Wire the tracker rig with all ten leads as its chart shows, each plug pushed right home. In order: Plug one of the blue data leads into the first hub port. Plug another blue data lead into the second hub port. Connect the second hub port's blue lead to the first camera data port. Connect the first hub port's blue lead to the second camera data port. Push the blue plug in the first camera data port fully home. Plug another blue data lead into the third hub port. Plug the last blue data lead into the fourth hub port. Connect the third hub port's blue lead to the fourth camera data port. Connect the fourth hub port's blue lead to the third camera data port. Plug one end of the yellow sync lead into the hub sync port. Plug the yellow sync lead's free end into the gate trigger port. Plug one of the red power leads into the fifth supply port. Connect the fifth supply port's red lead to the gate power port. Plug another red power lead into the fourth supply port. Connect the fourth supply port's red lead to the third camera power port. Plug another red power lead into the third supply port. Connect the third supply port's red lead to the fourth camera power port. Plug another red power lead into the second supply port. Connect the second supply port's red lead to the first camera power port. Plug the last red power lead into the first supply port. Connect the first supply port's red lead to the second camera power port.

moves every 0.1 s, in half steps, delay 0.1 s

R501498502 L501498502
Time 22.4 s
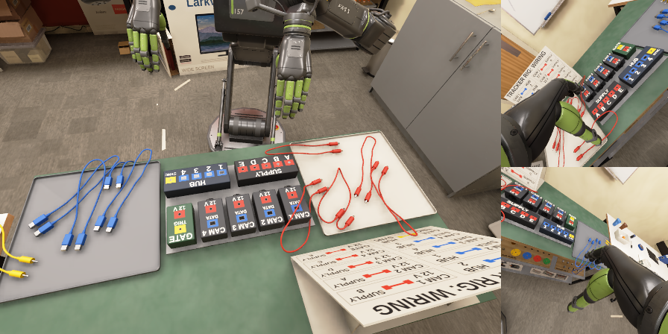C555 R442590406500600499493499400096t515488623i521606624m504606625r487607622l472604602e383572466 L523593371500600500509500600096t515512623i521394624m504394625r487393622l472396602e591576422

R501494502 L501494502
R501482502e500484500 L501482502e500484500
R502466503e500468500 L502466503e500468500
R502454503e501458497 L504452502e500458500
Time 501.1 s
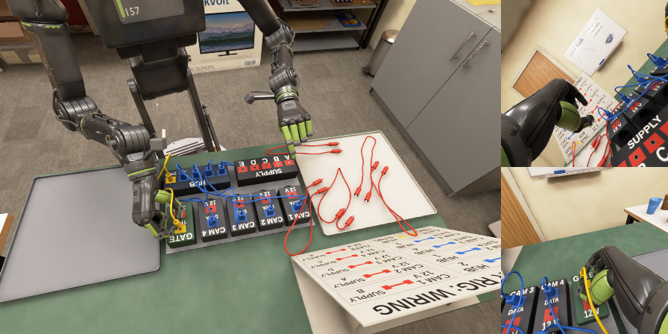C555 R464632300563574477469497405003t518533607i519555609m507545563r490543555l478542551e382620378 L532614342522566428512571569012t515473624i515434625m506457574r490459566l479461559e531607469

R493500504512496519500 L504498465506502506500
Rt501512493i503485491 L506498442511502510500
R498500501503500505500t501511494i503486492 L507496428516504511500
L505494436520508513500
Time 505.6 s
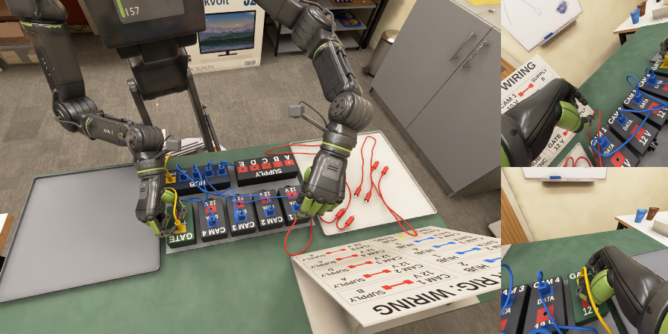C555 R463635300553578467463487408002t519533608i519555610m507545563r490543555l478542551e382620377 L532616306479596485522520595012t515473624i515434625m506457574r490459566l479461559e544571411

R497510502498502501500
R497514502497502502500
R497516502495500503500
R495518503496500505500
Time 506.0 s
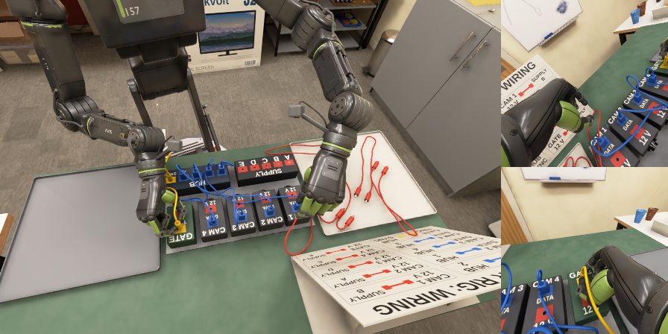C555 R463636300553577466463485408002t519533608i518555610m507545563r490543555l478542551e382620378 L532616306479596485522520595012t515473624i515434625m506457574r490459566l479461559e544571411

R494522501
R496526500499500506500
R496530500497500507500
R495530503
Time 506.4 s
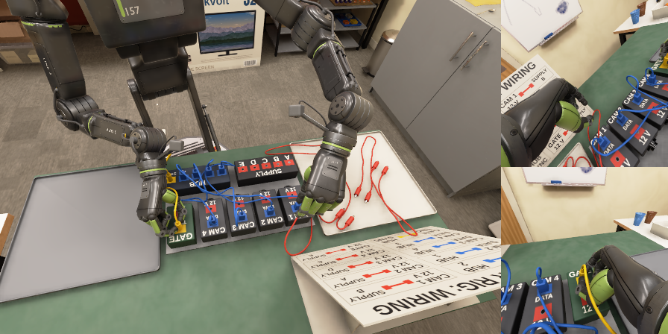C555 R463637301552577463464481409001t521534607i518556610m507545563r490543555l478542551e381620379 L532615306479596484522520595012t515473624i515434625m506457574r490459566l479461559e544571411

R497524502499500503500
R495522503499500503500
Rt501525483i508470475
hold
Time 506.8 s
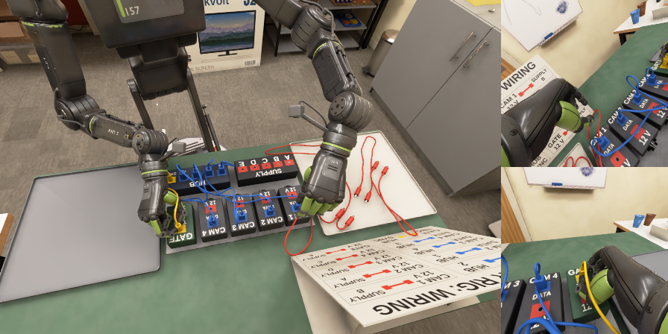C555 R463639301551577461464478409001t521536605i518557610m507545563r490543555l478542551e381621380 L532615306479596485522520595012t515473624i515434625m506457574r490459566l479461559e544571411

hold
R497506502501500502500
R497492502500500500500e495498496
R497490502
hold
